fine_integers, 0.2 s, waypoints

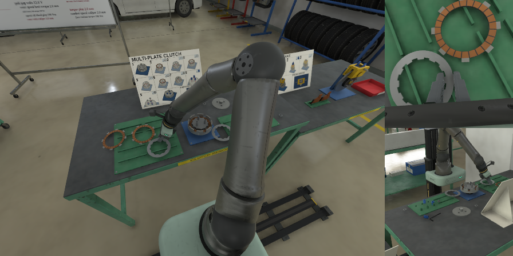R 498 124 21, 16 45 -88, 94 -34 -1, 16. Base. Camera 6 124 626, 62 -22 -75, -34 -94 0
49824,12418,2054,-22851,-16064,-5771,1585,0,0,0

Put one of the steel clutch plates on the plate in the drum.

49903,11687,5429,-22850,-16061,-5774,16,0,0,0
